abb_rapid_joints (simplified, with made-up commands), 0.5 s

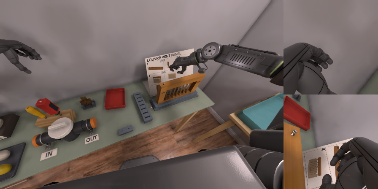R joints 111 71 -117 100 117 -40 -45, 545 -295 1062, 23 1 -97, 52 85 13, 9, tips 15 24 91, 15 55 91, 6 36 62, -8 34 55, -18 33 50. L joints 110 77 -85 109 82 -72 29, 517 349 1215, 14 -2 -99, -99 9 -14, 63, tips 13 -2 104, 18 -77 105, 4 -77 105, -11 -77 102, -23 -76 91. Torso joints 769. Base. Head -10 52. Camera 127 -13 1432, 61 -11 -79, -18 -98 0
T_ROB_R: MoveAbsJ [111.0,70.6,-116.7,99.9,116.5,-40.2,-45.3], v10, fine, tool0;
T_ROB_R: g_MoveTo 9.5;
T_ROB_R: Set_thumb [14.7,23.7,90.9];
T_ROB_R: Set_index [14.9,55.0,91.2];
T_ROB_R: Set_middle [5.5,36.5,62.4];
T_ROB_R: Set_ring [-8.2,33.9,55.2];
T_ROB_R: Set_little [-17.5,33.0,49.7];
T_ROB_L: MoveAbsJ [110.3,77.3,-85.2,109.3,81.6,-71.6,28.9], v10, fine, tool0;
T_ROB_L: g_MoveTo 62.6;
T_ROB_L: Set_thumb [12.8,-1.7,104.2];
T_ROB_L: Set_index [17.6,-77.2,105.4];
T_ROB_L: Set_middle [3.7,-76.7,105.2];
T_ROB_L: Set_ring [-10.5,-77.4,102.5];
T_ROB_L: Set_little [-22.7,-76.5,91.2];
Set_torso [768.7];
Set_base [0.0,0.0,0.0];
Set_head [-10.1,51.9];

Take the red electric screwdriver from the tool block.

T_ROB_R: MoveAbsJ [116.2,55.5,-123.8,111.8,92.8,-28.0,-14.6], v300, fine, tool0;
T_ROB_R: Set_thumb [14.8,23.5,90.8];
T_ROB_R: Set_middle [5.6,36.6,61.6];
T_ROB_R: Set_ring [-8.2,33.9,54.8];
T_ROB_R: Set_little [-18.2,33.1,49.1];
T_ROB_L: Set_thumb [13.4,-1.1,104.4];
T_ROB_L: Set_index [17.5,-77.0,105.4];
T_ROB_L: Set_ring [-10.6,-77.0,102.4];
T_ROB_L: Set_little [-23.0,-78.2,90.4];
